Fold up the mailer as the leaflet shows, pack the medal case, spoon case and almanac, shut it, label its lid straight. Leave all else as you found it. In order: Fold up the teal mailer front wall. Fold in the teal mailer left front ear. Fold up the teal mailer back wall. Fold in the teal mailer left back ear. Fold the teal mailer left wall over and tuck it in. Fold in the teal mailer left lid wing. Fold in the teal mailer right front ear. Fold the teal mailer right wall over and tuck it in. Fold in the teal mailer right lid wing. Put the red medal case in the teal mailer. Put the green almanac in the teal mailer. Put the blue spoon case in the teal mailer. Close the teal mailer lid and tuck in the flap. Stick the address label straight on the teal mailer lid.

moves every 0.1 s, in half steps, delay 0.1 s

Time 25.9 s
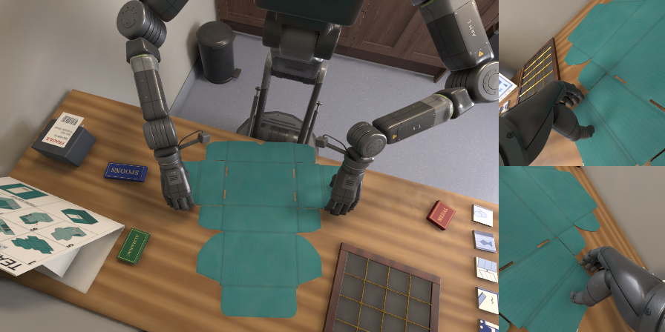C566 R457691313498600509521509403058t515511624i521586626m504583626r488584622l472586609e431623404 L566691309502600509525491597059t515490624i521414626m504416626r488416622l472414609e642625360

R513504576503512501500 L509502537502516499500
R511504577502512499500i500496500 L509502537502516499500i500504499
R511504577502512499500 L509502537502514499500
R510504575504512501500 L509502537502514499500
R513504576504512501500 L511502536502514499500i500500501
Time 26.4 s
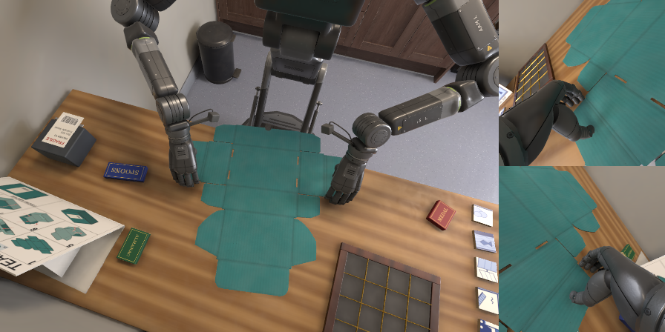C566 R460691331499600508511508401056t515511624i521582626m504583625r488584622l472586609e423624418 L568691318504600508537491593057t515490624i521418625m504417626r488416622l472414609e647622363

R511504577504512499500m500499500 L510502534502514499500i500499501
R511504577502510499500i500499499e482492549 L510502533504512499500
R511504577503512501500e483490547 L507502530502510499500m499501499
R512504572503512501500 L506502523502510499500m499500500
R511504564504510499500i500501500 L505502519502508499500m500499500
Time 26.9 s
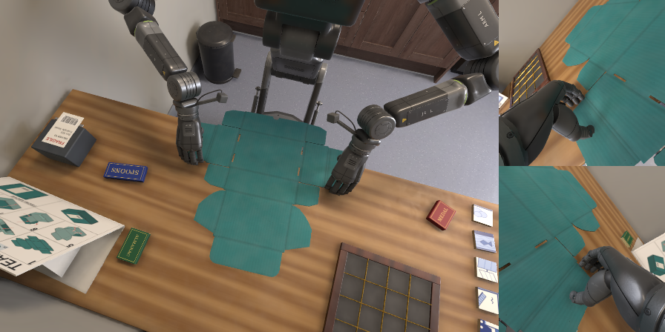C566 R463691349500600509501509400056t515511624i521581625m504583625r488584622l472586609e419622431 L570691325504600508547491588057t515490624i521416626m504418625r488416622l472414609e652620366

R508504552504508499500 L505502515502506499500
R505504537 L504502511502504499500i500502500
R503504525i500499501 L503502508
R500504513503502501500 L502502506
R500498506 L501496502i500503499
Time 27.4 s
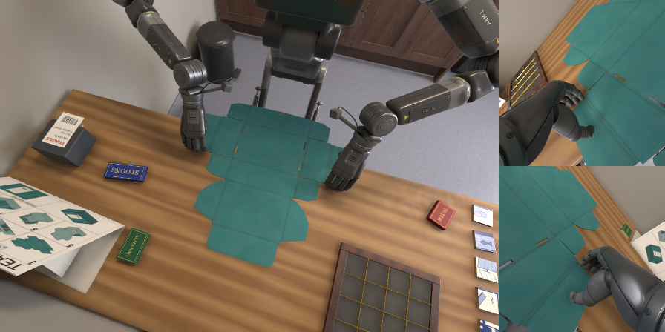C566 R465691358501600509496509400058t515511624i521584625m504583625r488584622l472586609e417621438 L570691327505600508550491586058t515490624i521416626m504417625r488416622l472414609e653619367

R499486503 L500484500
R497472497i500497500 L500470494
R497462492i500499500m500501500 L497462492i500499500
R497464492i500501500 L497464492i500498501
R499474496 L499472496
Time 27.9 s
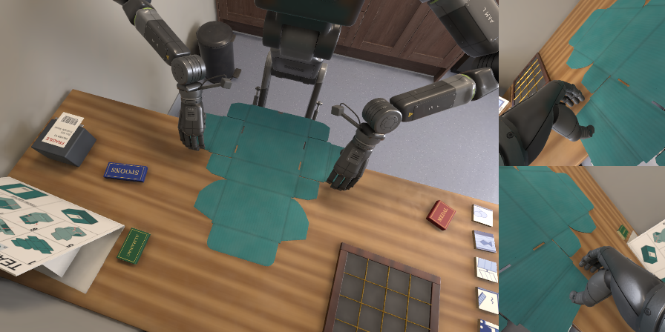C566 R464686358500600510495510401056t515511624i521582626m504583625r488584622l472586609e416620438 L570686326505599509550490586057t515490624i521418625m504417625r488416622l472414609e654617366

R499482498 L499484498
hold
hold
R500500500 L500498500
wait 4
R500500500 L502500499
hold
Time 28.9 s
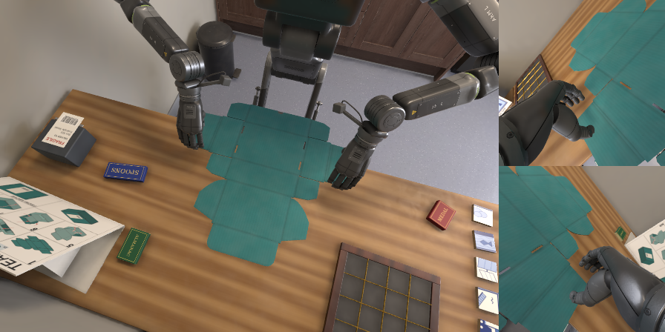C566 R464683357500599510495510401057t515511624i521583626m504583625r488584622l472586609e416618437 L570683326505599509550490586057t515490624i521417626m504417625r488416622l472414609e654616366

hold
hold
B496500500
B484500500
B469500501
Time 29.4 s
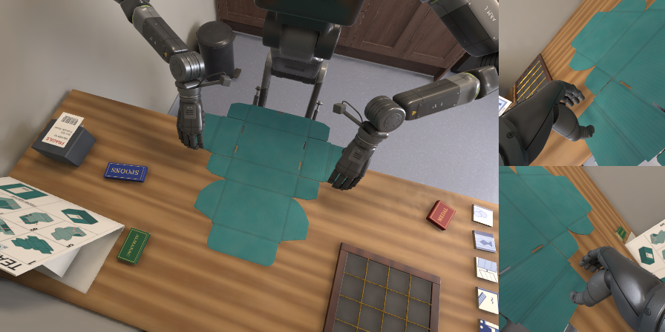C566 R464684358500599511496511401057t515511624i521583626m504583625r488584622l472586609e416619438 L570683326505599509550490586057t515490624i521417626m504417625r488416622l472414609e654615366

B458500501
B454500501
B457501501
B468501501
B485500500
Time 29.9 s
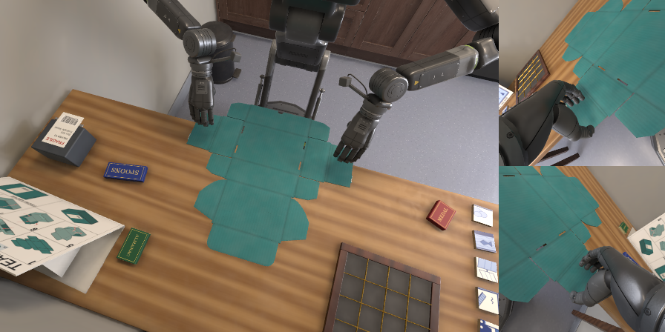C566 R471683380500600510496510401057t515511624i521583626m504583625r488584622l472586609e422618457 L578682349505600508550490586057t515490624i521417626m504417625r488416622l472414609e661615387

hold
hold
hold
hold
hold
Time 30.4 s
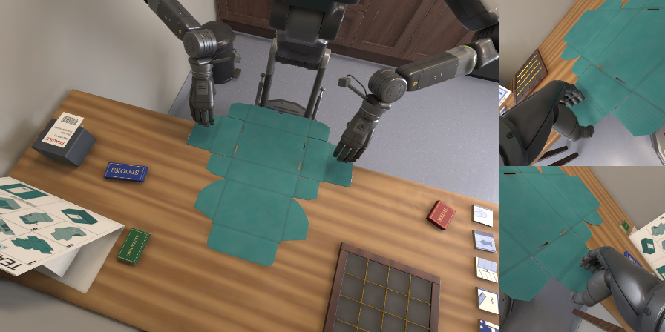C566 R471684379500599511496511401057t515511624i521583626m504583625r488584622l472586609e423619460 L577684348505599509550489586057t515490624i521417626m504417625r488416622l472414609e661616390

hold
L500498500
hold
hold
hold
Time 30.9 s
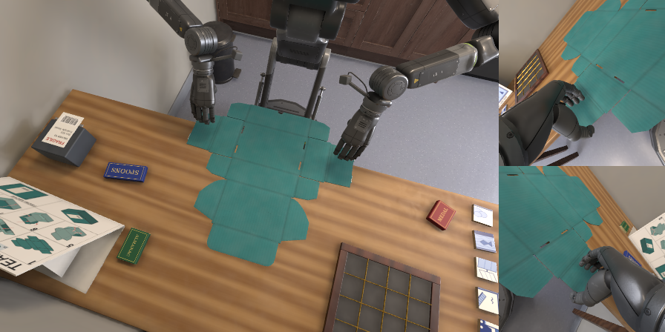C566 R471683381500599510496510401057t515511624i521583626m504583625r488584622l472586609e423619461 L578683349505599509550490586057t515490624i521417626m504417625r488416622l472414609e661615390

Rt500499500m500499500
Rt500495501i498505501m500491497r500496499l500499500
Rt500488501i497513501m500477485r500481492l502487500
Rt500482499i495518498m502464464r501461472l505464490
Rt501483498i496516497m502473458r502463457l507455465
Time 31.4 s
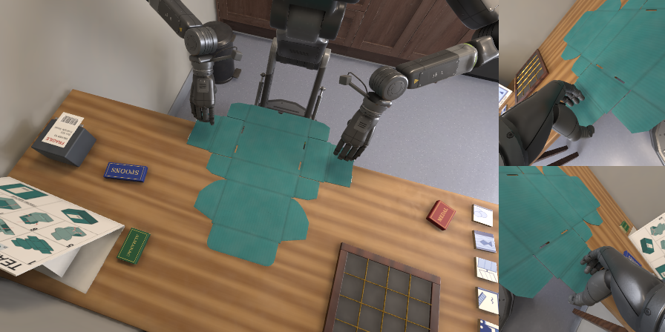C566 R471683381500599510496510401062t515502625i519593627m504564614r488569616l474576609e423619461 L578683349505599509550490586057t515490624i521417626m504417625r488416622l472414609e661615390

Rm502487472r502480460l504471454
Rr501496475l501492468
Rm500499494l500501488
Rt500499500m500500495r500501496l501500497
R502498499500498500500r500500498l501500498 L497498503498500501500
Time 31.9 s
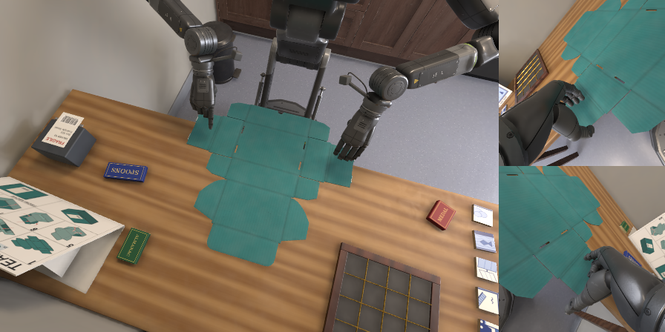C566 R471683381500599510496510401072t515488623i516606624m506543576r490540568l479538563e423619461 L578683349505599509550490586057t515490624i521417626m504417625r488416622l472414609e661616390

R506500493500492500500 L491498512495502504500
R514500486497482499500i500499500l500500499 L480498522489502506500t500499500
R520502480497474499500l500500499 L471498532484502510500
R525502476497468499500t500501500 L461498540481504513500i500501500m500501500r500501500l500501500
R528502471497464497500 L456498548480506514500
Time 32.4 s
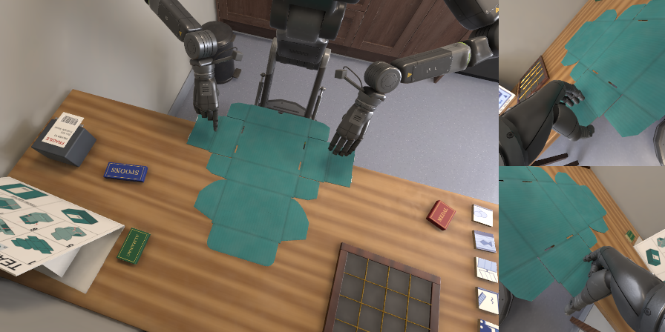C566 R474684377499600509510509401070t515488623i516602625m506543574r490540566l479538561e423619459 L573683354500600500551500586057t515489624i521417626m504417625r488416622l472414609e662618392

R530500470497464497500l500501499 L453496551476506515500
R528502471497464497500 L451496552476504517500
R530502470497464497500 L451498552476504517500
R528502471495464498500 L453498551476504517500
R530502470496464499500 L453498551476506515500t500499500m500501500r500501500e482546532
